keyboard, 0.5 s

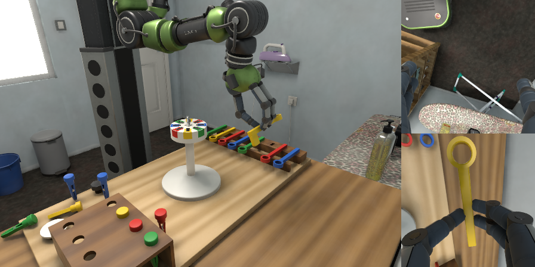R 136 231 569, 37 87 -31, 63 -49 -60, 6, tips 0 -11 144, 12 12 146, -12 12 147. L 169 189 1355, 0 100 0, 51 0 86, 126, tips 0 75 145, 12 -74 147, -12 -74 147. Base. Camera 449, -1 41 91, 100 3 0

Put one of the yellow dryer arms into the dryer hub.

R> a74 r28 s12 i20 e56 l6 x6
